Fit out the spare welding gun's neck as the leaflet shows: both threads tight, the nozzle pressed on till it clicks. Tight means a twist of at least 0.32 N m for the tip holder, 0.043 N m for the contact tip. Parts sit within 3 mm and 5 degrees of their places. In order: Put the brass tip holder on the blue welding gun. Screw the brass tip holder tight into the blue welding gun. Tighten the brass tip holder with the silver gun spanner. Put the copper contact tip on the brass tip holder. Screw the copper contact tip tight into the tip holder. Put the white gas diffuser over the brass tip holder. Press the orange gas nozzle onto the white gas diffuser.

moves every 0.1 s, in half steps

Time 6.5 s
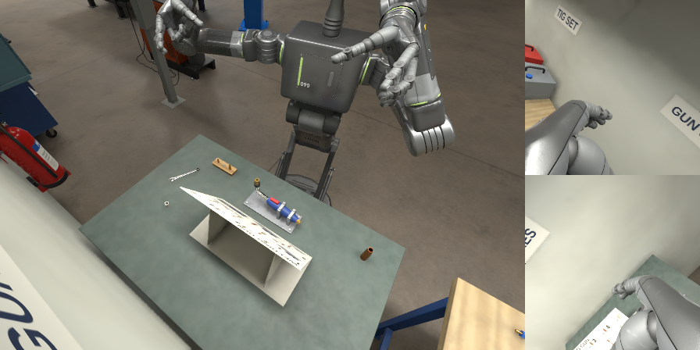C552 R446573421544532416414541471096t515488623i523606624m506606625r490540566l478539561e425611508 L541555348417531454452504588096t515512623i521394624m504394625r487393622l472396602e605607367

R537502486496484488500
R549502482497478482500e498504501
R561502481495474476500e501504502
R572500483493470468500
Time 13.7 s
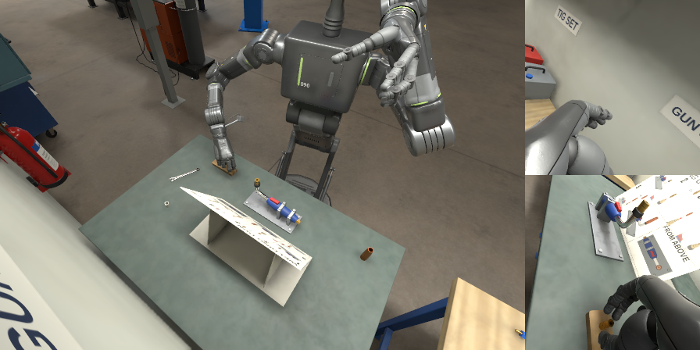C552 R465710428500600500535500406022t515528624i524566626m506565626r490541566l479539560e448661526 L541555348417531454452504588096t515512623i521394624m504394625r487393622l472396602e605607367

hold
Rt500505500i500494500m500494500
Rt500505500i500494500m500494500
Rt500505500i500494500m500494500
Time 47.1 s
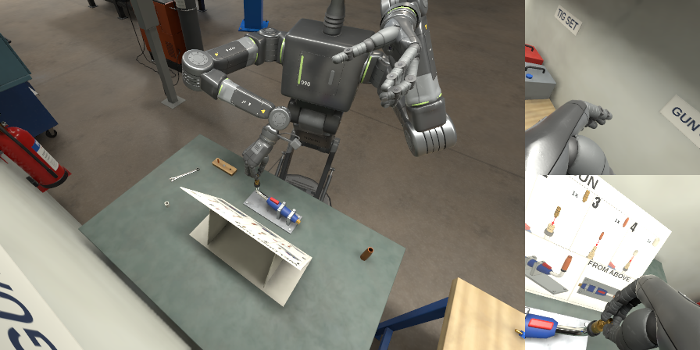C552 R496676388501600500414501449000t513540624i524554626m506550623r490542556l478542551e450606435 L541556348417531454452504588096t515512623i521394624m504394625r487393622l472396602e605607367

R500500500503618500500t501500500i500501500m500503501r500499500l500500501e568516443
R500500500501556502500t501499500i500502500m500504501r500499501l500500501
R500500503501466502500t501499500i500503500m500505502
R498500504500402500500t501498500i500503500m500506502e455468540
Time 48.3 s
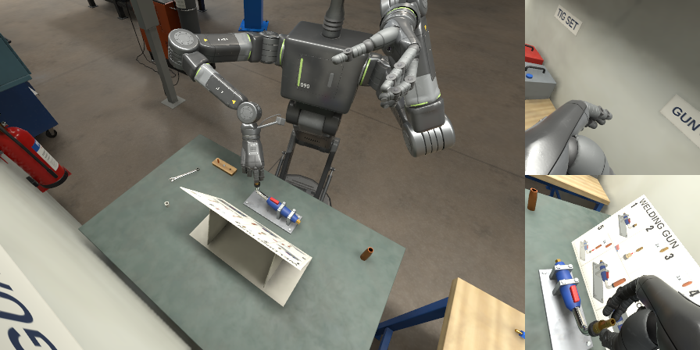C552 R496676388500600501519501402016t515532624i524562626m506563626r490541564l478539558e435597457 L541555348417531454452504588096t515512623i521394624m504394625r487393622l472396602e605607367

R497498500499428498500r500500502l501500502e503456513
R499496498499440498500e507462502
R499496498499448498500r500499501e502496499
R500498500500452500500e488540504
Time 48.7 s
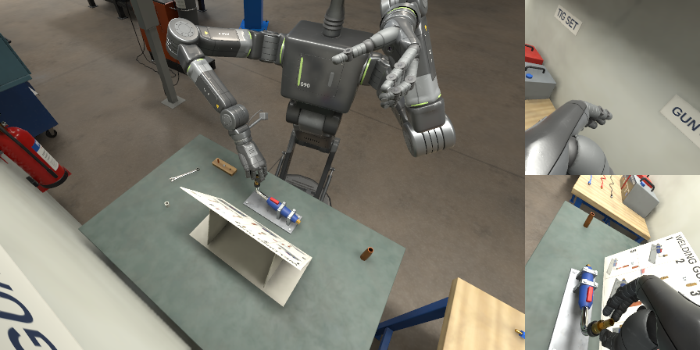C552 R496676388500600500559500420016t515532624i524562626m506563626r490541566l479539559e435591459 L541555348417531454452504588096t515512623i521394624m504394625r487393622l472396602e605607367

R498500501500450500500e478568511
R498498501500438500500e484590502
R500498500500426500500e492600496
R501498502499418498500t500503500i500497500m500496500
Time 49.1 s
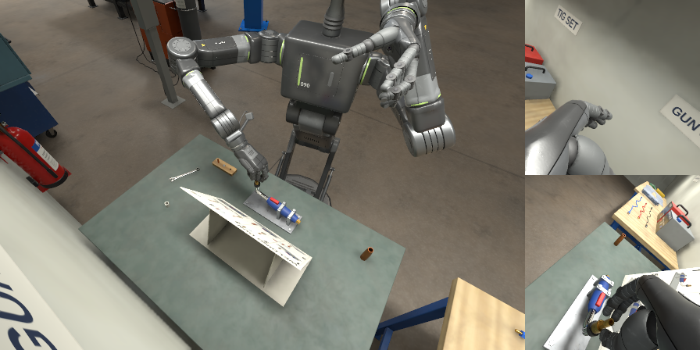C552 R495676387500600501587500450016t515532624i524562626m506563626r490540566l479539559e432608459 L541555348417531454452504588096t515512623i521394624m504394625r487393622l472396602e605607367

R501500502498404501500t500505500i500494500m500494500
R503498500498390501500i500494500m500494500
R504498499498382501500t500505500i500494500m500494500
R503498500500386500500t500505500i500494500m500500499
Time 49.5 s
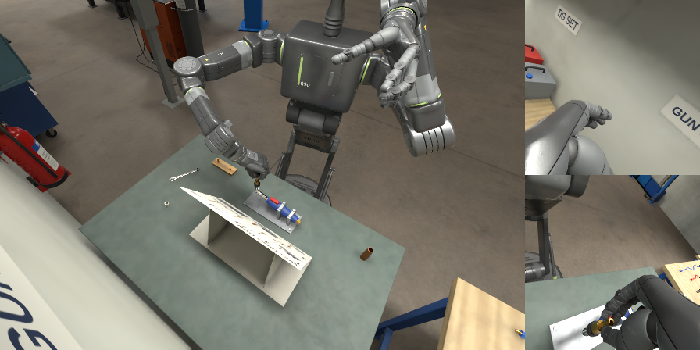C552 R496676387501600500598499520005t515537625i524556626m507556626r490540566l479539559e439617447 L541555348417531453452504588096t515512623i521394624m504394625r487393622l472396602e605607367

R501498502500426500500t500501500m500499499
Rt501505498i499498499m500497499
R500500503500494503500t501510496i498497498m499494498r500500497l500500498
Rt501509497
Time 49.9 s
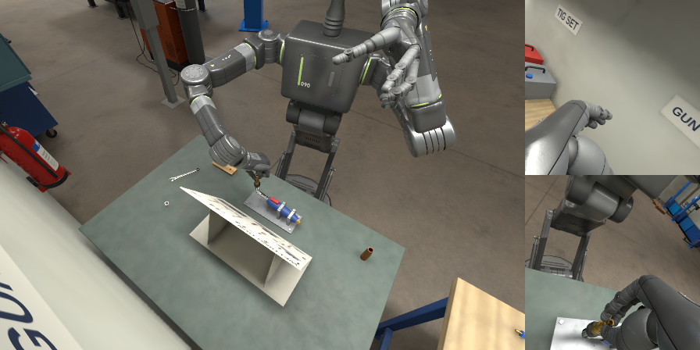C552 R496676387501600500586499551002t515537624i524554626m506555625r490540565l479539559e445618440 L542555348417531454452504588096t515512623i521394624m504394625r487393622l472396602e605607367

Ri499496498r500500497l501500497
Rr500500497
Rr500500497l501501498
R500496503500526500500i499497499r500500497l500500498e483494518
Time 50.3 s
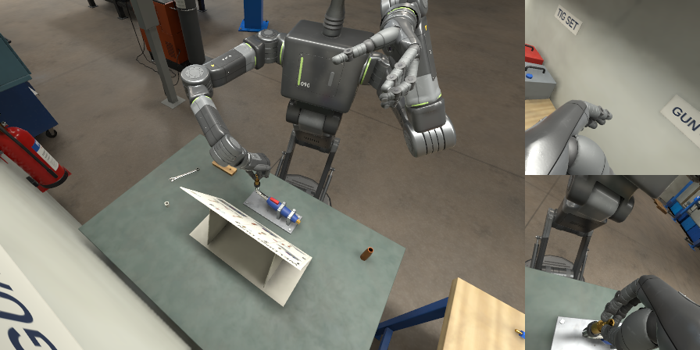C552 R496676387501600500586499550001t515537624i524553625m506554625r490540561l479540555e445618440 L541555348417531454452504588096t515512623i521394624m504394625r487393622l472396602e605607367

R500496503500570500500
R500498503500604500500r500501497l500500498e439486579
R499496506500618500500
R501496504499612498500e453464576
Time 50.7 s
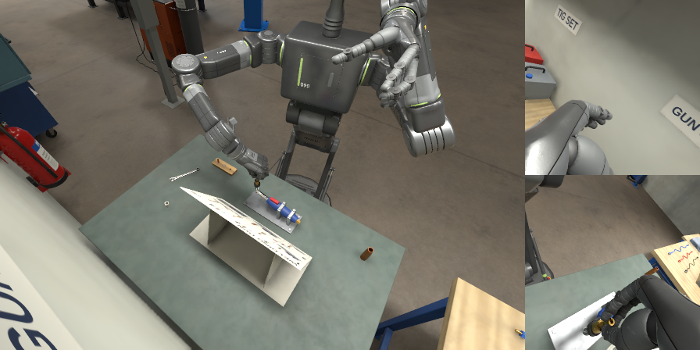C552 R495676387500600500598500483001t515538624i524554625m506554625r490541558l479540553e436615453 L541555348417531454452504588096t515512623i521394624m504394625r487393622l472396602e605607367

R502496503499596498500t501509497i499495498m500496498r500501498l500501498
R501498502499584498500t501510497e484448538
R501498502500576500500t502511496i499495498m500495498r500501499
R502496503500568500500i499495498r499502499l500501499
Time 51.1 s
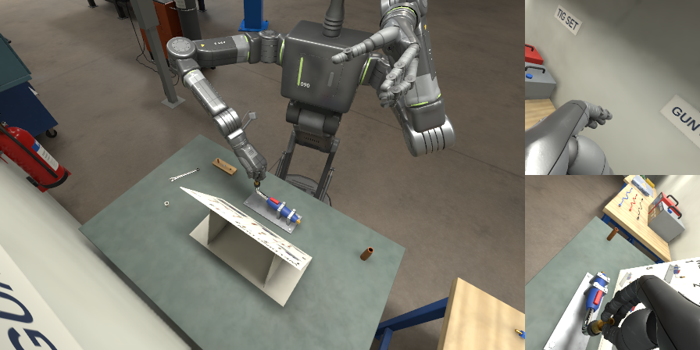C552 R495676388500600500573500432000t515539624i524553625m506554625r490542556l478541551e431606461 L541555348417531454452504588096t515512623i521394624m504394625r487393622l472396602e605607367

R502498503500564500500m500494498e504456502
R504498502502560499500t501510497
R504498502502564499500
R504498502500572500500
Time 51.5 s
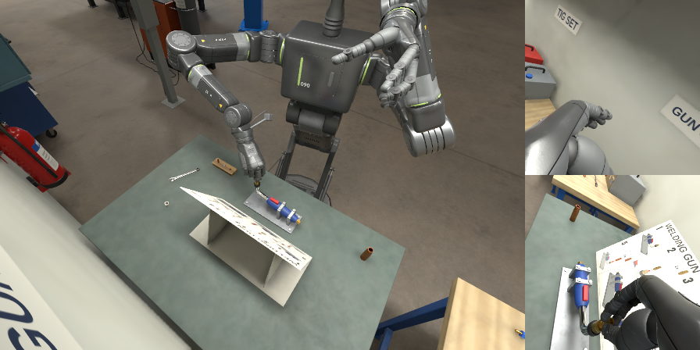C552 R496676388500600501538500407000t515539624i524553625m506554625r490543556l478542551e432601461 L541555348417531454452504588096t515512623i521394624m504394625r487393622l472396602e605607367

R504498502500580500500e507522477
R503498500500590500500
R503498500500604500500e533518435
R503498500500616500500
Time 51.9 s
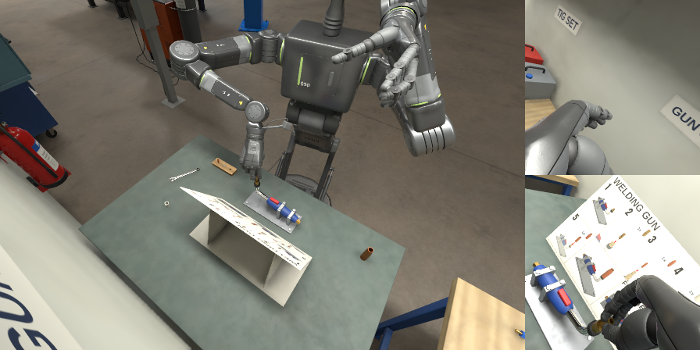C552 R496676388501600500474500403000t515540624i524553625m506554625r490543556l478542551e435605454 L541555348417531454452504588096t515512623i521394624m504394625r487393622l472396602e605607367

R503498498500620500500e566518405
R502498499503622500500
R503498500503622500500t501512496i498495499e580514414
R501498502503620500500t501506498i499498499m500497499e579492425
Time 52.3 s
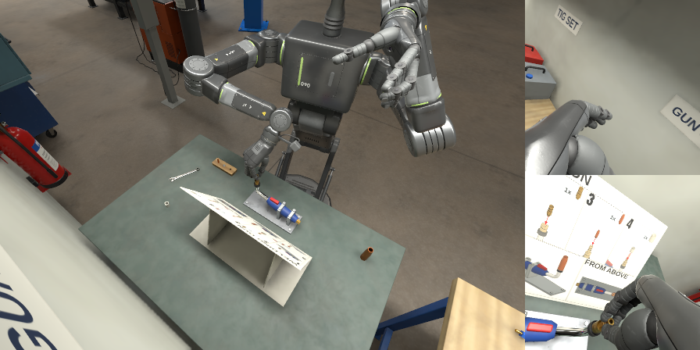C552 R496676387501600499411501454000t515539624i524553625m506553625r490543556l478542551e449609436 L542555348417531454452504588096t515512623i521394624m504394625r487393622l472396602e605607367

R500498500503622500500t500499500i500500499m500499500e575496437
Ri500501500m500501500
R500498503501488502500t500499500i500502500m500502500
R499498506500420500500t500498500i500502500m500502499
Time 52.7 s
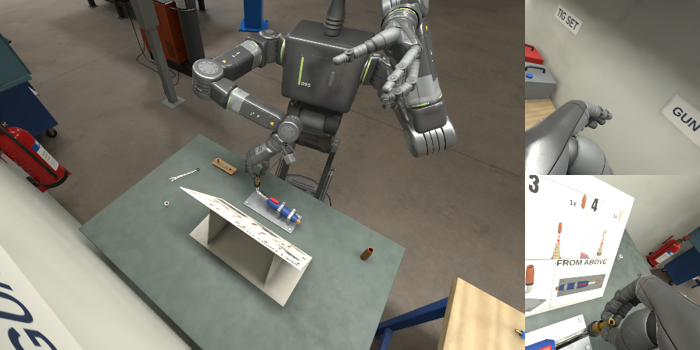C552 R496676387500600499402500479003t515537624i524554625m505555625r490543556l478542551e457608430 L542556347417531454452504588096t515512623i521394624m504394625r487393622l472396602e605607367

R499498506500394500500t500497500i500503500m500503500e448468547
R499498506500388500500t500494500i500507500m500507500r500499504l500499503
R501498504498388501500t500496500m501508500
R498496504498388501500m501504500r500498507l501498506e432482582
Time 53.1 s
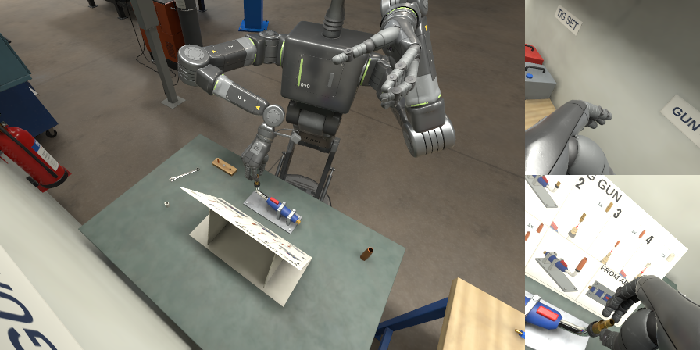C552 R496676387501600500445500417015t515532624i524561625m506563625r490542559l478541554e445603441 L542555348417531454452504588096t515512623i521394624m504394625r487393622l472396602e605607367

R498498504500390500500l501499503
R498498504500392500500r500501503l500500503
R498500504500396500500r500500502l500500502e461480570
R497498502500406500500r500500502
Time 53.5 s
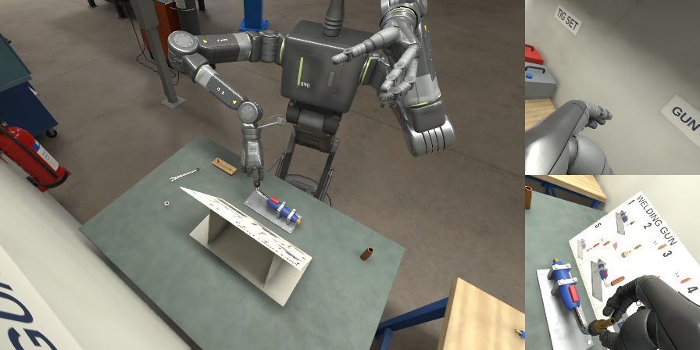C552 R496676388500600501515501401016t515531624i524562625m506563625r490541564l478540558e435599456 L541556348417531454452504588096t515512623i521394624m504394625r487393622l472396602e605607367

R497496500499426498500
R499496498499440498500r500499501l501500501
R500498500499448498500r500499501
R500498500500450500500t500503500i500499501m500497500e503490498
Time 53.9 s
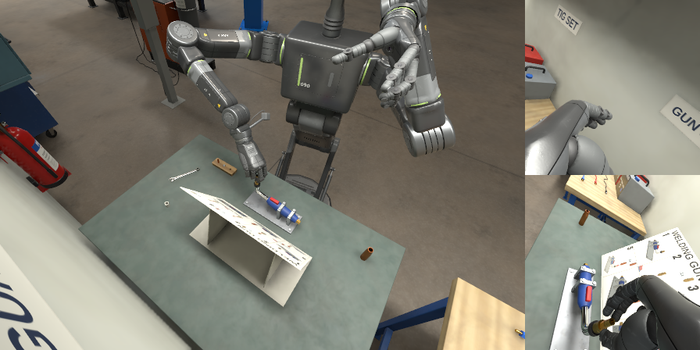C552 R496676388500600500555500416015t515531624i524562625m506562625r490540566l479540559e434593459 L541555348417531454452504588096t515512623i521394624m504394625r487393622l472396602e605607367

R499498498500448500500t500505500i500497501m500495500e493530500
R500498500500446500500t500505500i500496500m500495500e484568505
R500498500499446498500t500505500i500494500m500495500e485582504
R500498503498442501500t500505500i500494500m500495500e493584498 Le500498500
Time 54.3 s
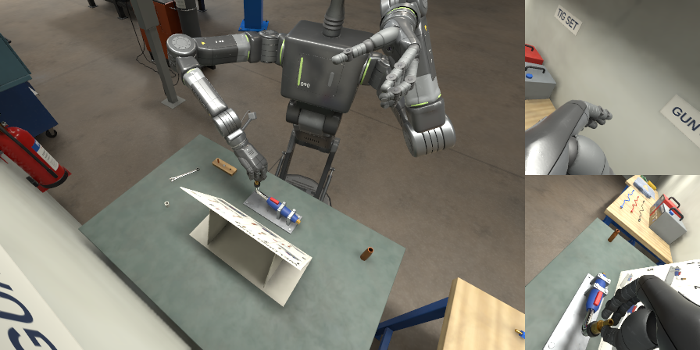C552 R496676387501600500581500442004t515537625i524557626m506556625r490540566l479540559e432603460 L541555348417531454452504588096t515512623i521394624m504394625r487393622l472396602e605607367

R500500503498424501500t500501500i500494500m500495500e505586481
R501500502500410500500t500503499i499498499m500499499
R503500500499434498500t501507497i498497498m500497497r500500499l500500499
R502498503500468500500t501511496i498495497m499496497r500500497l500500497
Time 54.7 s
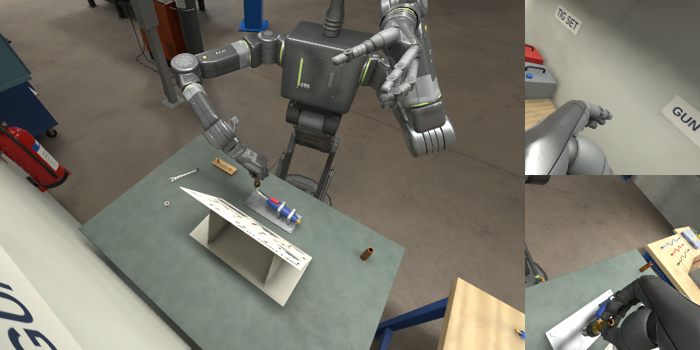C552 R496676387501600500599499486001t515538624i524555625m506554624r490540565l479540558e434616455 L541556347417531454452504588096t515512623i521394624m504394625r487393622l472396602e605607367

hold
Rr500500497l501501498
Rt501511496m500496498r500500497l501501498
R501498502500520500500t501512496l501501498
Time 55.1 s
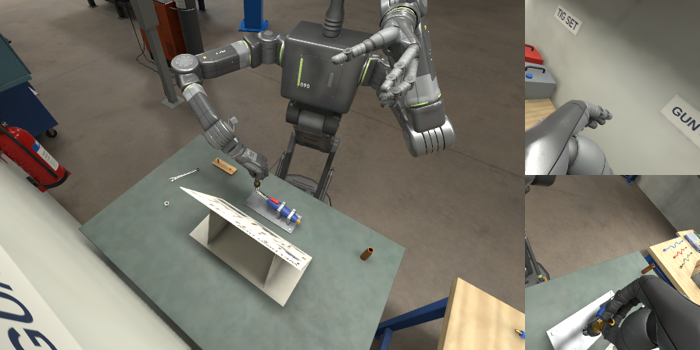C552 R495676387501600500599499487000t515539624i524554625m505554624r490540561l479541555e435616454 L541555348417531454452504588096t515512623i521394624m504394625r487393622l472396602e605607367

R501498502500560500500r500500497l500500498
R502496503500586500500l500500498e477454543
R502496503498584501500t502509497m500497499r500501497l500500498
R504498502500572500500t502510497l500501498
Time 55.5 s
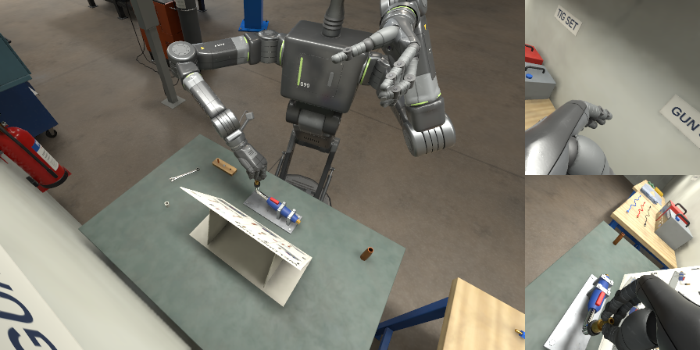C552 R495676388500600500579500438000t515540624i524554625m506554624r490540558l479541553e431609461 L541555348417531454452504588096t515512623i521394624m504394625r487393622l472396602e605606367

R504498502500566500500t501511496m500496498r500501498e500454507
R504498502500564500500t501511496r500501499l500501499
R504498502500564500500r500501499
R504498502499564498500
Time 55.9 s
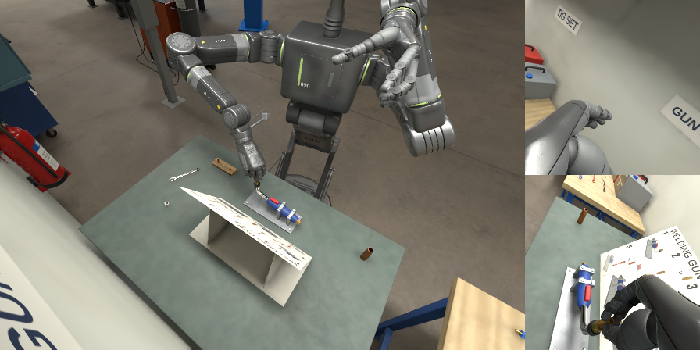C552 R496676388500600500545500411000t515540624i524554625m506554624r490542557l478542551e431603462 L541555348417531454452504588096t515512623i521394624m504394625r487393622l472396602e605607367

R504498502499572498500e505516486
R503498500502584499500r500501499
R503498500502594499500
R504498499500602500500
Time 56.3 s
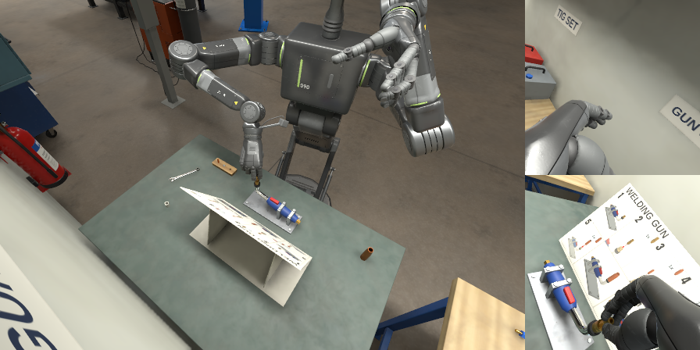C552 R496676388501600500488500401000t515540624i524554625m506554624r490542556l478542551e433607457 L541555348417531454452504588096t515512623i521394624m504394625r487393622l472396602e605607368

R503498498500608500500e552514417
R502498499501612502500
R502498499503612500500
R502500499503610500500e575512420
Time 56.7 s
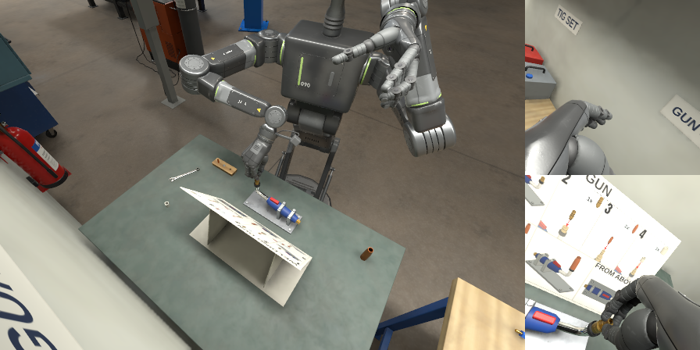C552 R496676388501600500423501436000t514539624i524554625m505552623r490542556l478542551e444611441 L542556348417531454452504588096t515512623i521394624m504394625r487393622l472396602e605607367

R503500500503594500500
R501498502501556502500e544476462 Le501500502
hold
hold
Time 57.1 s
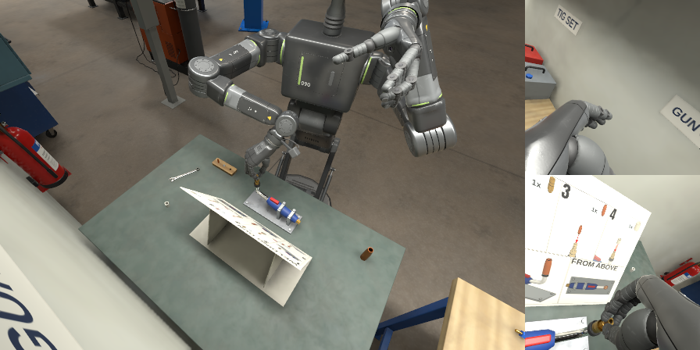C552 R497676387501600499406500465000t514540624i524553625m505554624r490542556l478542551e453608432 L542555348417531454452504588096t515512623i521394624m504394625r487393622l472396602e605606367

hold
Rr499501500
Rt502507497i499499499m500499499r500500501l501499501
Rt501498500i500505501m501505501r500497503l501498503e503488498 Le501500502
Rt501490501i500511501m501510502r500498505l501497505
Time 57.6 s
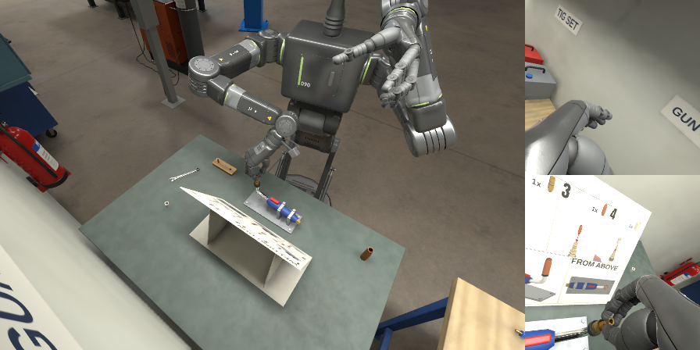C552 R497676387501600500406500465004t514538624i524557625m506557624r490541558l479540553e454607432 L542556348417531454452504588096t515512623i521394624m504394625r487393622l472396602e605607367

Rt501489501i500511501m501511502r500499508l500498506
R500498503t500491501i500507500
Rt500496500m500503500r500500504l500500503
hold
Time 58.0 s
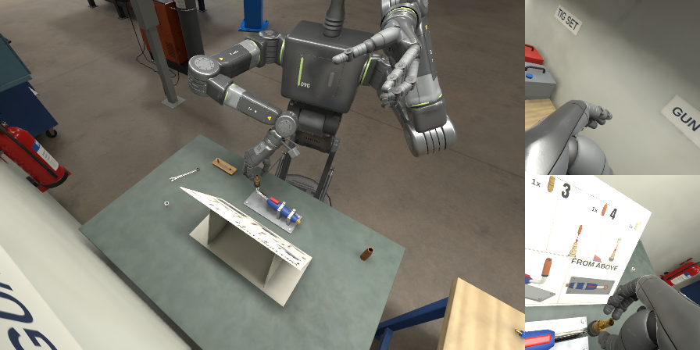C552 R496676387501600500406501465022t515528624i524566625m506566625r490540566l479539559e454606432 L542555348417531454452504588096t515512623i521394624m504394625r487393622l472396602e605606367

hold
Re502494499
Re508484497
R501490502
R502482503
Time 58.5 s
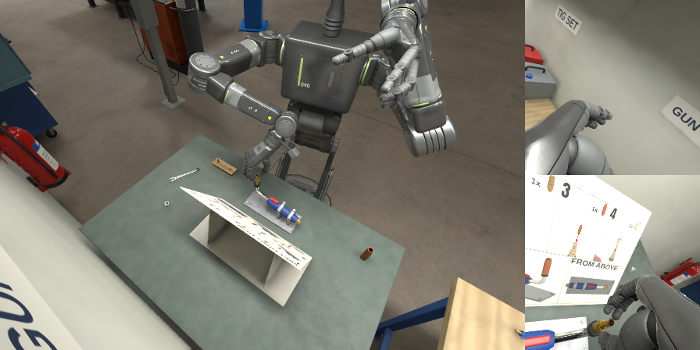C552 R496676387501600500406501465023t515528624i524566625m506566625r490540566l479539559e454604432 L541556348417531454452504588096t515512623i521394624m504394625r487393622l472396602e605607367

R501462502
R501460504e501466504
R500464503e505458504
R500472503e507464502
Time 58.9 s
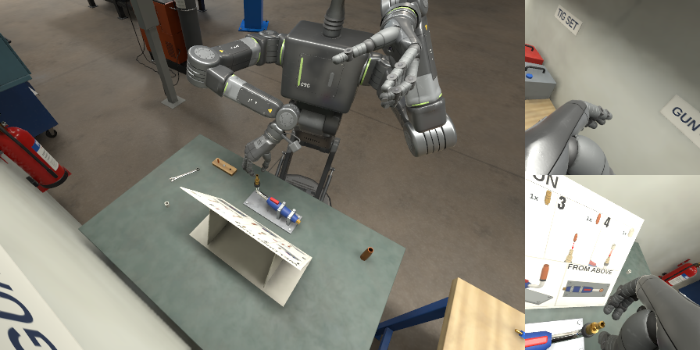C552 R497669388501600500406500465023t515528624i524566625m506566625r490540566l479539559e454598433 L542555348417531454452504588096t515512623i521394624m504394625r487393622l472396602e605606367

R501486502e506480501
hold
R500498503
hold
hold
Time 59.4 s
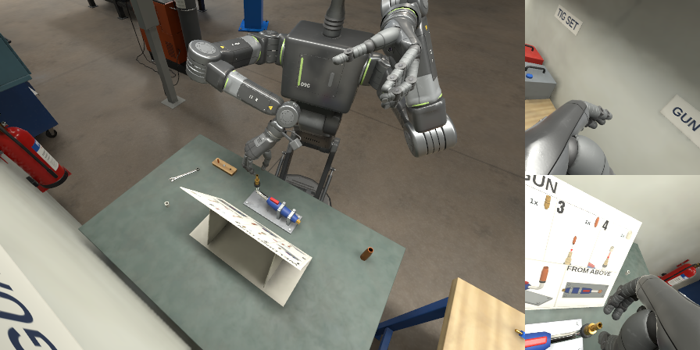C552 R497667387501600500406501465023t515528624i524566625m506566625r490540566l479539559e455595433 L542555348417531454452504588096t515512623i521394624m504394625r487393622l472396602e605607367

Ri500501500m500499500
Rt500493501i499509502m499493495
Rt500479502i497523502m499482480
Rt500468500i494532499m499481465
Rt500469497i495529496m500489462
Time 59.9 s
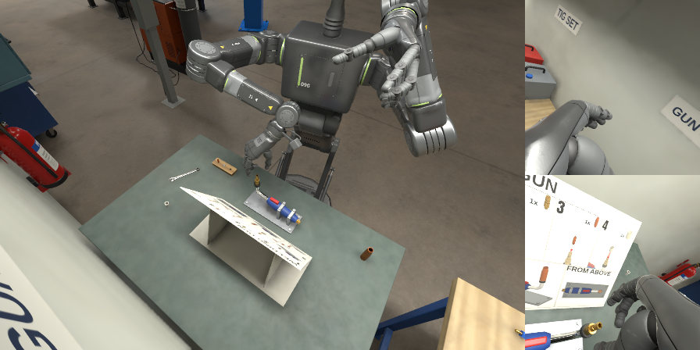C552 R497667388501600500406501465045t515508626i521589627m505547603r490540566l479539559e455595433 L542555348417531454452504588096t515512623i521394624m504394625r487393622l472396602e605606367

Rt500480497m501495475
Ri496507498m501500486
Rm500499494
Ri498500500m500500496
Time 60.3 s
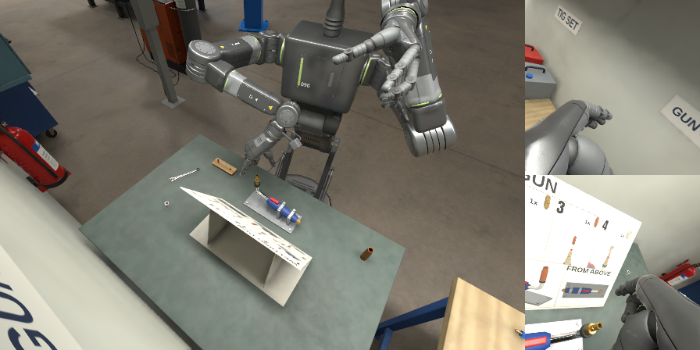C552 R497667387501600500406501465072t515488623i515606623m506544576r490540566l479539559e455595433 L542555348417531454452504588096t515512623i521394624m504394625r487393622l472396602e605606367

hold
R494496505500502500500t500508501i500496501
R482494509500504500500t500514501i500490502
R461494518500512500500t500514499i500489501
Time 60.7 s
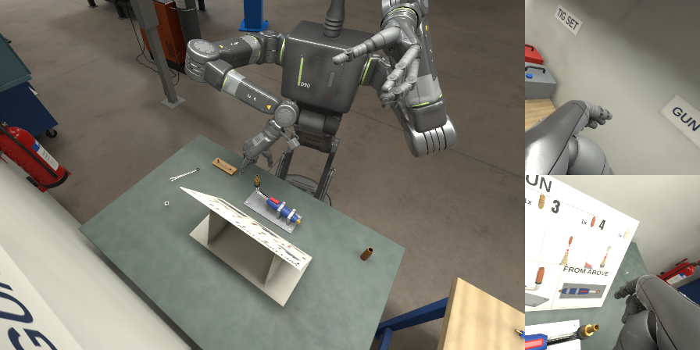C552 R495667388501600500406501467057t515499624i515598625m506544574r490540566l479539559e454595434 L542555348417531454452504588096t515512623i521394624m504394625r487393622l472396602e605606367

R432496529500522500500t500511494i500487496
R409502539500534500500t500511488i500488491
R396512545502544499500t501511485i501487484e447508556
R391522545503550500500t501510489i501489487e451512555
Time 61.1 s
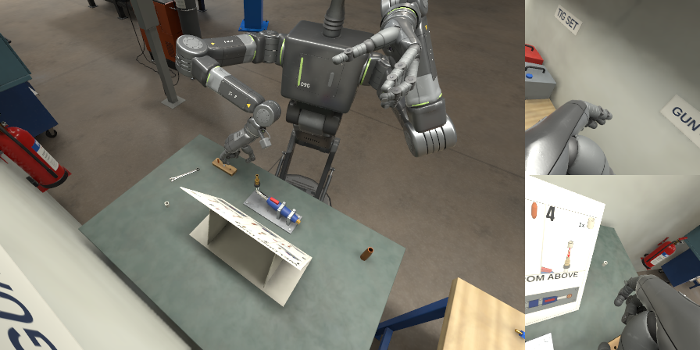C552 R476668396501600500400501492032t516514610i516579612m506544574r490540566l479539559e444596443 L541555348417531454452504588096t515512623i521394624m504394625r487393622l472396602e605607367

R393530544503550500500t501512493i501490492e454518555
R393536544503552500500i501490498e455524557
R396540545500552500500t501510499i501490500e460528556
R396546545500552500500t500499500i500499500e466530551
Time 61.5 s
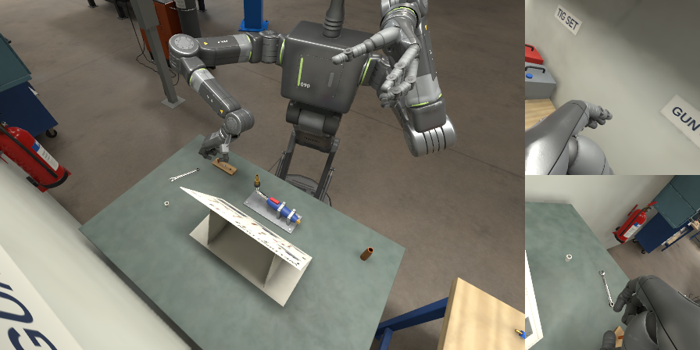C552 R455676404502600501404502528014t517526606i517567608m506544574r490540566l479539559e435601455 L541555348417531454452504588096t515512623i521394624m504394625r487393622l472396602e605607367

R399550542501550502500t500494500i500499500
R400554541503550500500t500499500i500497500
R403558541502552499500
R406562539500552500500t500504500
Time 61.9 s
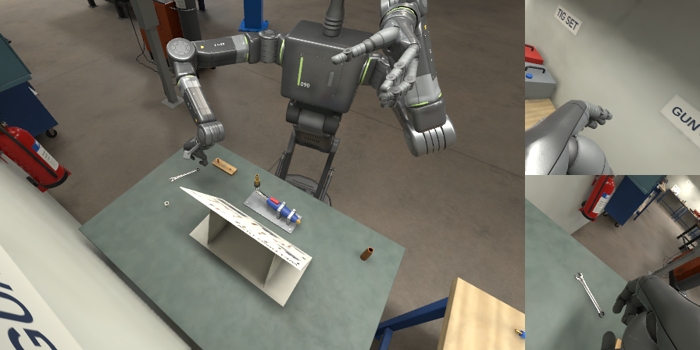C552 R434688412503600501420502560015t517525606i517565608m506543574r490540566l479539559e430608463 L541555348417531454452504588096t515512623i521394624m504394625r487393622l472396602e605606367

R412568537500550500500t500504500e492534519
R418572535500548500500t501504500e498536504
R426574531500544500500t500500499i500498499
R442570526500536500500t501502499i501496498m500500499r500500499l500500499
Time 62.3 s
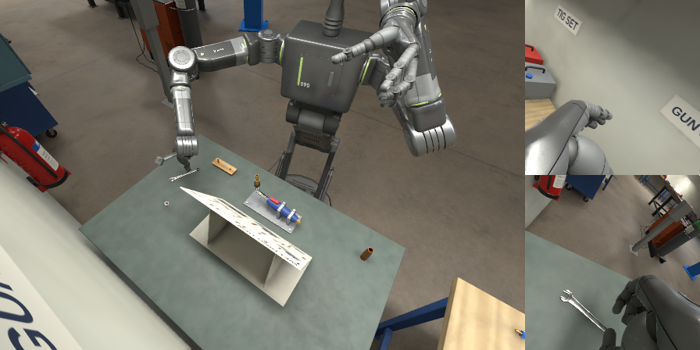C552 R418703419504600501443502582011t517527606i518564608m506543574r490540566l479539559e429616466 L541555348417531454452504588096t515512623i521394624m504394625r487393622l472396602e605606367

R459560519500524500500t500501500i500499500m500500501r500500501l500500501
R474546512500514500500t500502500i500498500m501500500r500500499l501500500
R485528507t500500501i500502501m500500501r500500501
R495514504498500501500
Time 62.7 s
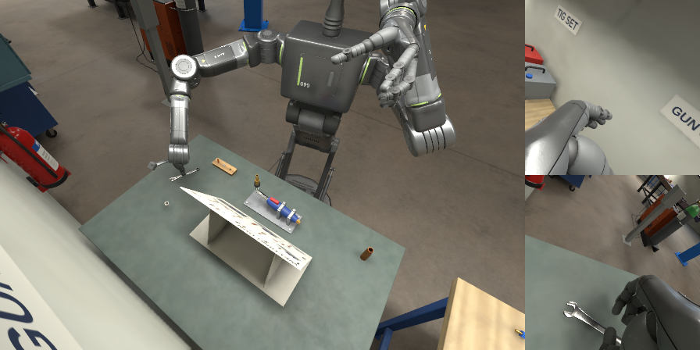C552 R412712421504600501451502587009t517529606i518564608m506543574r490540566l479539559e430622464 L541555348417531454452504588096t515512623i521394624m504394625r487393622l472396602e605606367

hold
R501498502
hold
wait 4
R504496499
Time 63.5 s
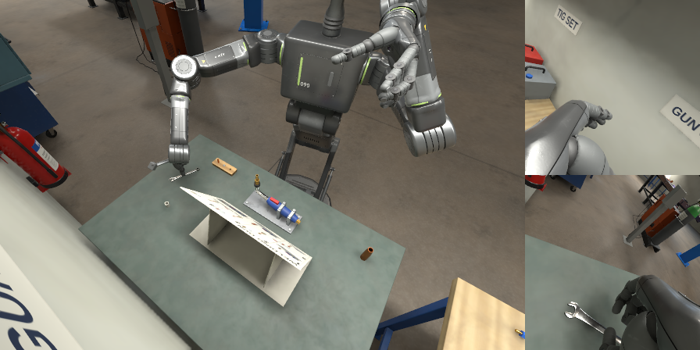C552 R412712421504600500451502587010t517529607i518565608m506543574r490540566l479539559e430622465 L541555348417531454452504588096t515512623i521394624m504394625r487393622l472396602e605606367

hold
R504496499
hold
hold
R503506500
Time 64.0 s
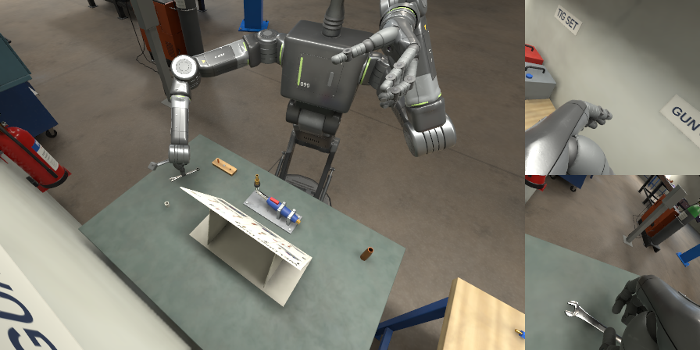C552 R413712421504600500451502587010t517529607i518565608m506543574r490540566l479539559e430622464 L541555348417531454452504588096t515512623i521394624m504394625r487393622l472396602e605606367

R503516500
R503528500
R501534502500502500500
R503530500
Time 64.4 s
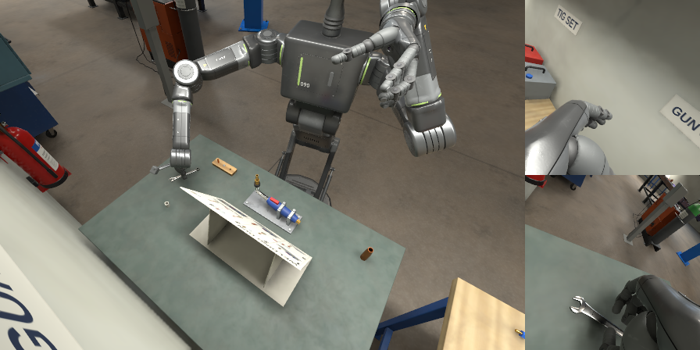C552 R413718421504600500451502587010t517529607i518565608m506543574r490540566l479539559e432626463 L541555348417531454452504588096t515512623i521394624m504394625r487393622l472396602e605606367

R503524500
R501514502
R502510503
hold
